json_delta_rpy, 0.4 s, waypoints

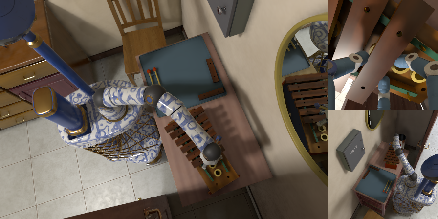R 466 -429 168, 2 1 -100, 22 -98 -1, 38, tips 0 -31 147, 20 14 145, -21 14 145. Base. Camera 340 -539 1400, -1 33 -94, 95 -30 -11

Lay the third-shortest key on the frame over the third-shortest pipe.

{"arm": {"position": {"x": -0.3, "y": 0.0, "z": -4.6}, "grip": 0.16, "thumb": {"thumb_x": 0.0, "thumb_y": 9.6, "thumb_z": -3.4}, "index": {"index_x": -1.9, "index_y": -6.3, "index_z": -1.9}, "middle": {"middle_x": 2.4, "middle_y": -6.2, "middle_z": -1.9}}, "base": {"forward": 0.1, "left": 0.3, "turn_left": 0.0}}
